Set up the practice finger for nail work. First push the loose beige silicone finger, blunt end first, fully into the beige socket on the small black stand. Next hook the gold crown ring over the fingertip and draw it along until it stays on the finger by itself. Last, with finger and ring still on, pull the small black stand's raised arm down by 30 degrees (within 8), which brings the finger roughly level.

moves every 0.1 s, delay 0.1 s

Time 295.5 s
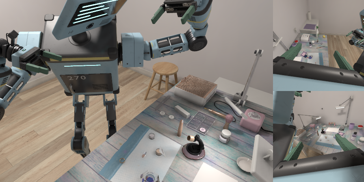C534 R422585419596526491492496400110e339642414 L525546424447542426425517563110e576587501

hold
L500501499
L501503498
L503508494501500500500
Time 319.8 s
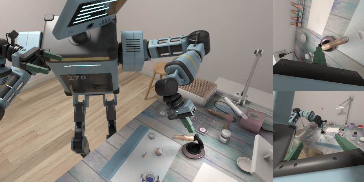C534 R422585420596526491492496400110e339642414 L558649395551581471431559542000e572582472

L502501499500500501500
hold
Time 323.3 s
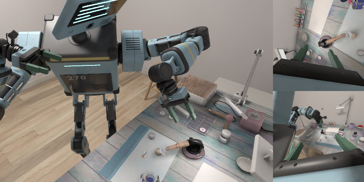C534 R422585420596526491492496400110e339642414 L549634398550582471429558541070e571577473

hold
hold
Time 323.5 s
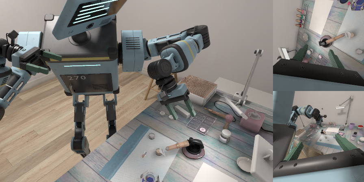C534 R422585419596526491492496400110e339642414 L548631398550582471429558541070e570575473

hold
hold
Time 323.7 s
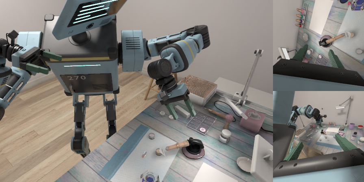C534 R422585420596526491492496400110e339642414 L548631399550582471429558541070e570575473

hold
hold
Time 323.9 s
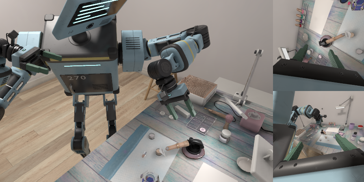C534 R422585419596526491492496400110e339642414 L548632399550582471429558541070e570575473

hold
hold
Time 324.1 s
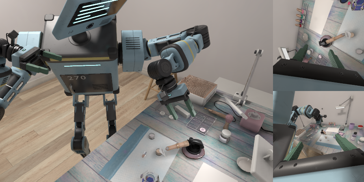C534 R422585419596526491492496400110e339642414 L548632399550582471429558541070e570575473

hold
hold
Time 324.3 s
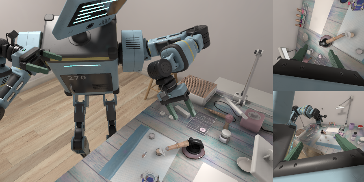C534 R422585419596526491492496400110e339642414 L548632399550582471429558541070e570575473

done
